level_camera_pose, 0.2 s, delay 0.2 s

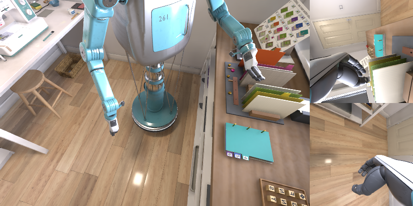R -278 845 373, -46 84 29, 31 46 -83, 40, tips 15 19 125, 21 74 125, 4 75 126. L 517 521 493, 70 53 -47, 46 16 87, 12, tips 15 -34 125, 21 -60 125, 4 -61 125. Base. Camera 1464, 0 84 55, 100 0 0
R430711343454584529531546417040t500500500i500500500m500500500 L629630373570553453546516587012t500500500i500500500m500500500 B500500500

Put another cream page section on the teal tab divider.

R430711343454584529531546417041t500499500i500500501 L631641372571553453546515587012
